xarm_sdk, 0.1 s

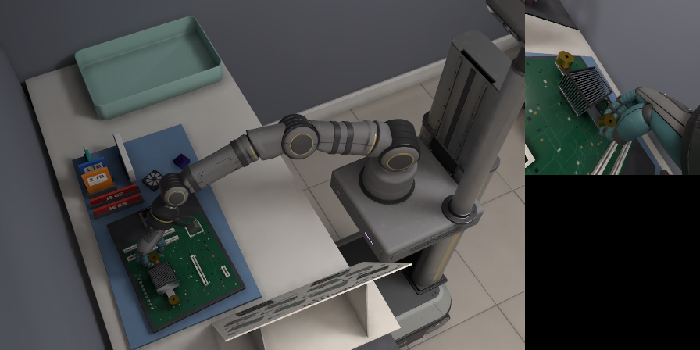R 702 -64 62, 0 0 -100, 96 28 0, 16, tips 12 24 104, 20 53 105, 6 53 105. Base. Camera 734 699 1398, -24 -53 -81, -90 43 -2
arm.set_servo_cartesian([701.9, -64.0, 62.2, -179.7, -0.1, 106.5])
arm.set_gripper_position(170)
arm.move_thumb(12.1, 24.3, 103.9)
arm.move_index(20.3, 53.3, 105.3)
arm.move_middle(5.5, 52.7, 105.1)
base.move(0.0, 0.0, 0.0)

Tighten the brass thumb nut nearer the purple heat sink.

arm.set_servo_cartesian([701.1, -63.5, 61.7, -179.7, -0.1, 94.4])
arm.set_gripper_position(14)
arm.move_thumb(14.5, 42.6, 97.8)
arm.move_index(18.0, 42.5, 102.1)
arm.move_middle(5.2, 43.7, 101.1)
